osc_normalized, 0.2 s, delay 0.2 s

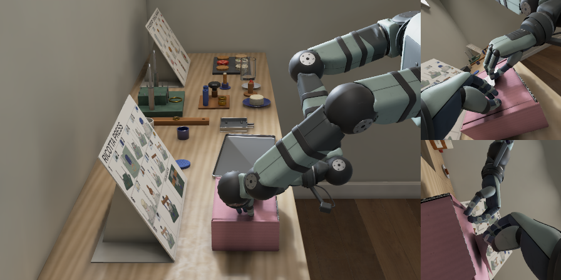R 493 85 959, 75 -18 -64, 66 33 67, 0, tips 15 39 102, 17 46 104, 4 44 106, -10 40 102. L 508 139 943, -27 -31 -91, -25 94 -25, 6, tips 13 -30 104, 17 -49 105, 4 -49 105, -11 -48 102. Base. Camera 551 1380 1638, 3 -92 -39, -100 -3 -2

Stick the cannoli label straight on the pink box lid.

[-0.003, -0.003, -0.018, 0.000, 0.000, 0.000, 1.00, 0.000, 0.000, 0.000, 0.000, 0.000, 0.000, 0.000, 0.000, 0.000, 0.000, 0.000, 0.000, 0.000, 0.000, 0.000, 0.000, 0.000, 0.000, 0.84, 0.000, 0.000, 0.000, 0.000, 0.000, 0.000, 0.000, 0.000, 0.000, 0.000, 0.000, 0.000, 0.000, 0.000, 0.000]
